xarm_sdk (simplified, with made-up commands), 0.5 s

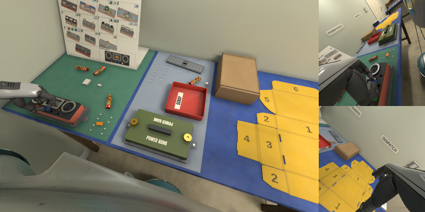R 314 -453 313, 0 0 -100, 100 0 0, 96, tips 15 -12 123, 21 106 124, 4 106 125. L 275 477 68, 3 -9 -99, -71 70 -9, 1, tips 17 -34 107, 19 -56 109, 6 -44 65. Base. Head 18 57. Camera 158 22 470, 52 17 -84, 31 -95 0
right.set_servo_cartesian([314.2, -452.9, 312.6, -179.9, -0.2, 89.9])
right.set_gripper_position(850)
right.move_thumb(15.0, -12.0, 123.1)
right.move_index(21.2, 105.6, 124.3)
right.move_middle(4.0, 106.3, 125.3)
left.set_servo_cartesian([275.4, 476.8, 68.4, -174.8, -2.5, -134.6])
left.set_gripper_position(13)
left.move_thumb(17.4, -33.6, 107.0)
left.move_index(18.8, -55.8, 108.9)
left.move_middle(6.0, -44.3, 64.6)
base.move(0.0, 0.0, 0.0)
head.move(18.1, 57.0)

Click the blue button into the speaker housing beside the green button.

right.set_servo_cartesian([314.4, -452.9, 312.6, -179.9, -0.1, 89.9])
left.set_servo_cartesian([274.1, 477.5, 59.9, -175.0, -2.5, -134.6])
left.set_gripper_position(0)
left.move_thumb(17.6, -37.5, 105.0)
left.move_index(19.5, -51.7, 106.7)
left.move_middle(6.0, -44.3, 64.8)
